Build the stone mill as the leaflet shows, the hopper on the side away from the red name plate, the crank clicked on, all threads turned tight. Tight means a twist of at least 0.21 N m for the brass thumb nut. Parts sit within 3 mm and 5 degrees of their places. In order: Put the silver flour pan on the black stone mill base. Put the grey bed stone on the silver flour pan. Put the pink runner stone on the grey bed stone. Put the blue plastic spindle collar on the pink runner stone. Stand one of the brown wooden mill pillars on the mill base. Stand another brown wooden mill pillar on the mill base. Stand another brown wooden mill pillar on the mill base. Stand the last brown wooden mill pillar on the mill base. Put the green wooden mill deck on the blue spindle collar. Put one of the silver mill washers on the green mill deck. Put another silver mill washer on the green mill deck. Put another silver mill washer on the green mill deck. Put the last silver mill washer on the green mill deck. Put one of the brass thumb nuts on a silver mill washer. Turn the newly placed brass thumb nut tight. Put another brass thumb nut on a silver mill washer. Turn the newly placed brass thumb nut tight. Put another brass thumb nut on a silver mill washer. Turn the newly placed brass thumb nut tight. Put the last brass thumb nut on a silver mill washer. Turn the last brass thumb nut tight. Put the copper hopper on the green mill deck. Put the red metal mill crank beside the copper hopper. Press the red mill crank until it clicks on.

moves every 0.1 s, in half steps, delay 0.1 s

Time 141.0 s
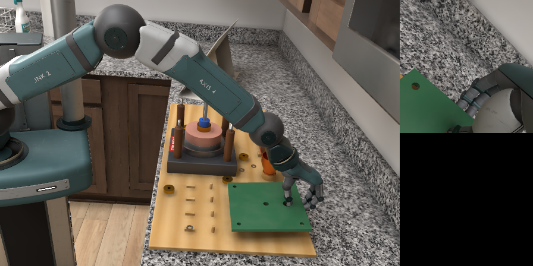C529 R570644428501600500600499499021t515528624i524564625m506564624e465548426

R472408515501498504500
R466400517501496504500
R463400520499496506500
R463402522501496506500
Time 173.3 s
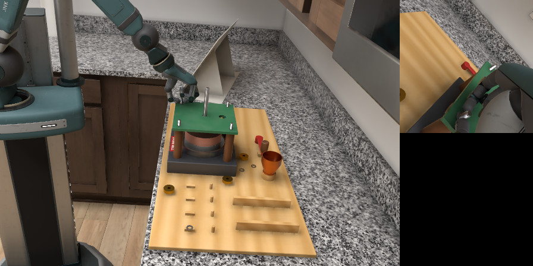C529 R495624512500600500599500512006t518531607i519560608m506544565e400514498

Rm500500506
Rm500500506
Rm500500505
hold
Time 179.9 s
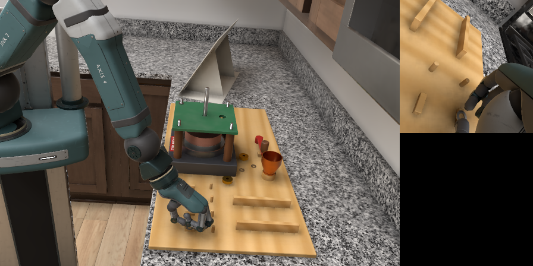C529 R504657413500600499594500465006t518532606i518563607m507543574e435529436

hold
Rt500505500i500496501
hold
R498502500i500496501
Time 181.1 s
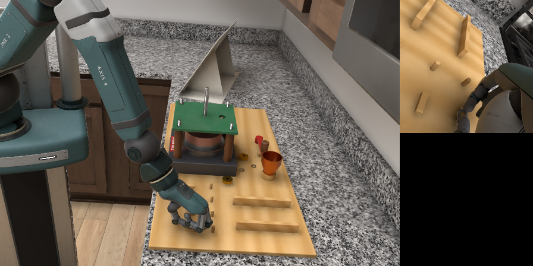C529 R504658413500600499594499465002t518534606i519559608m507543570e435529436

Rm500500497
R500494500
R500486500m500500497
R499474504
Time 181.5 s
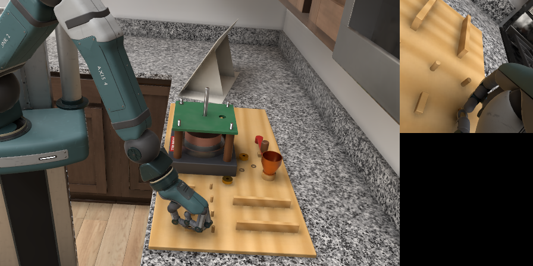C529 R504658413500600499594499465002t518534606i518559608m507543567e435529436

R496462513500498500500
R494446537500492500500
R491434562500488500500
R488430581500484500500
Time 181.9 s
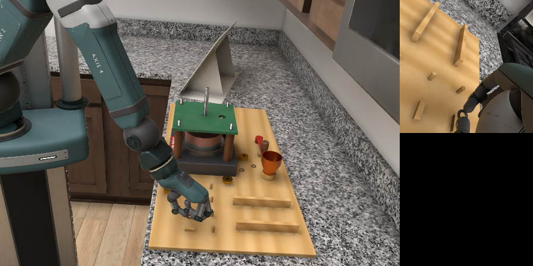C529 R504650417501600499594499467002t518534606i518559608m507543565e429524439

R485434589500482502500
R486438593500480502500
R486440595500478502500
R487440597502478502500
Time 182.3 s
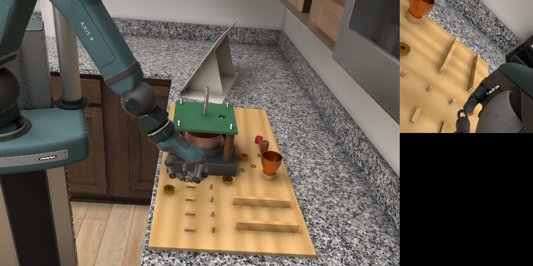C529 R501636434501600499598499479002t518534606i518559608m507543565e416516448

R487440597502478500500
R485440597502478500500
R485440599502476502500
R487444599500476502500
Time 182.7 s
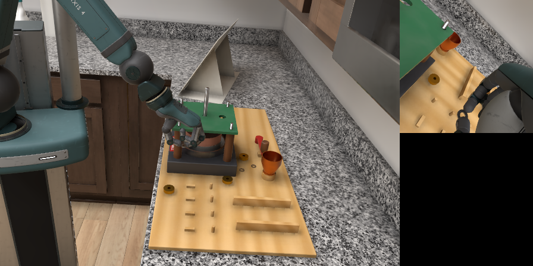C529 R498623453501600499600499495002t518534606i518559608m507543565e403512454

R488452595502478500500
R489472585502480500500
R490492568502484500500
R495510543500490502500
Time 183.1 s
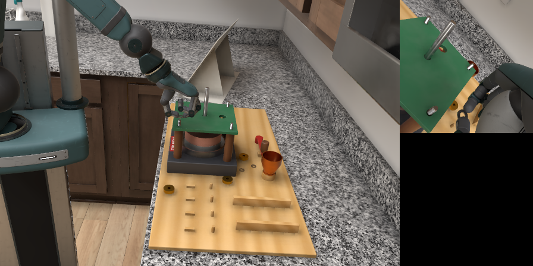C529 R495614471501600500599499511002t518534606i518559608m507543565e395510456

R497518523
hold
R499504504
hold
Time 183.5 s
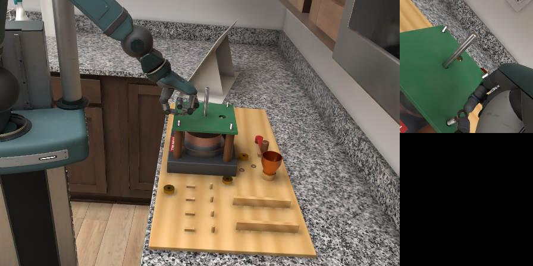C529 R494616476500600500599500516002t518534606i518559608m507543565e397510457

hold
hold
hold
R500506498500500498500
R502514498
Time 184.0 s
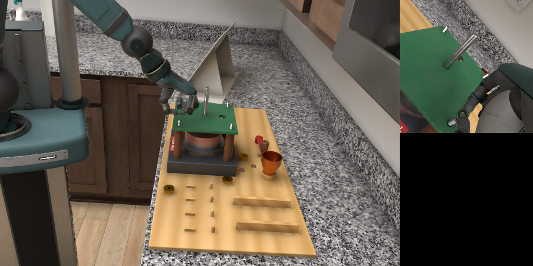C529 R494616477500600500599500516002t518534606i518559608m507543565e397510457

R502516498
R502512498
R500508500
R500508500
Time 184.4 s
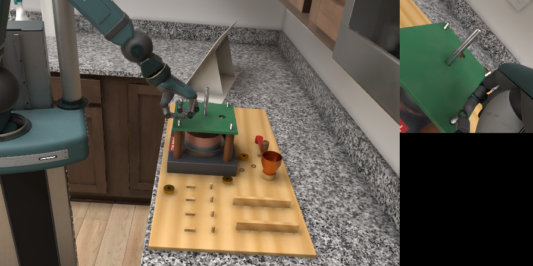C529 R495619476500600500599500516002t518534606i518559608m507543565e399511458

hold
R500502500
hold
R498500500
R498502498
R500502498
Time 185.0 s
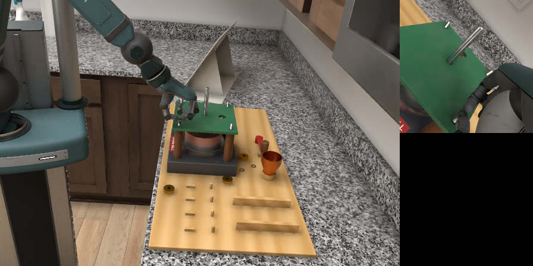C529 R495620476500600500599500516002t518534606i518559608m507543565e400511458

R502500498
R502500500
R500502502
R500504502m500501500
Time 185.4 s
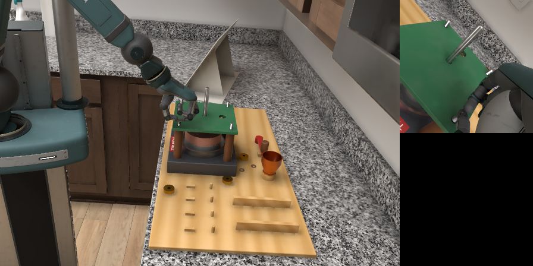C529 R495620476501600500599500516002t518534606i518559608m507543565e400511458

Rt500502499i500498499m500501502
hold
Rm500500502
Rm500500502
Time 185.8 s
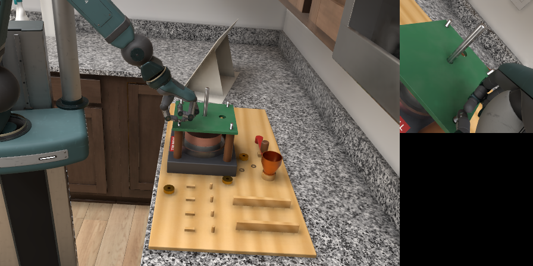C529 R495621476500600500599500516003t517534606i518559608m507544566e400511458

R498502500
R498506500
R500512500
R500514500
R500512500
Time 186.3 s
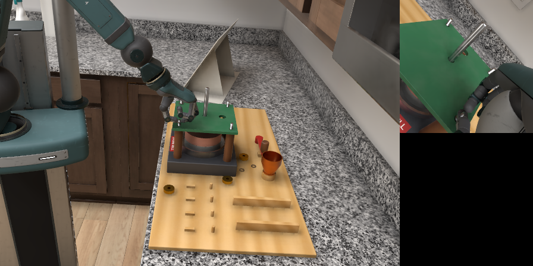C529 R495622476501600500599499516003t517534606i518559608m507544568e401511458

hold
hold
hold
Rt500501500i500499500
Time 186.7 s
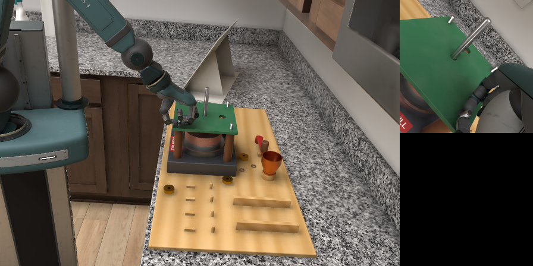C529 R495624476501600500599499516003t517534606i518559608m507544568e402511458

Rt501500500i500499500
Rt500498500i500502500
Rt500497501i500503500
Rt500498500m500500501
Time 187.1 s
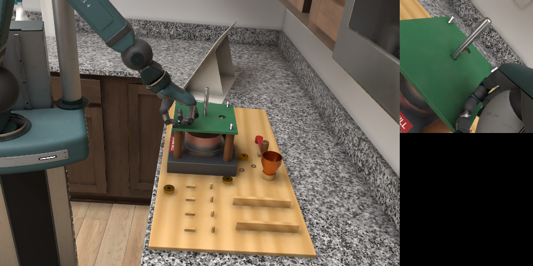C529 R495624476501600500599500516003t518534606i518559608m507544568e402511458

Rm500499503
Rm500499505
hold
R500494500i500501500m499500503
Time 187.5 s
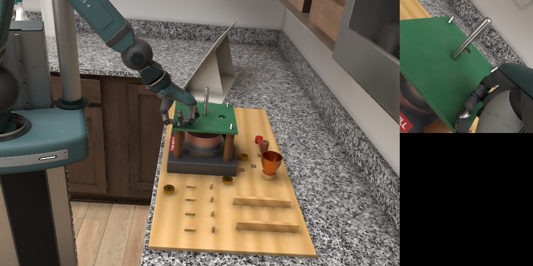C529 R495624476501600500599500516006t518532606i518562608m507543571e402511458

R500484498
R500478498
R500478500m500500501
R500486500
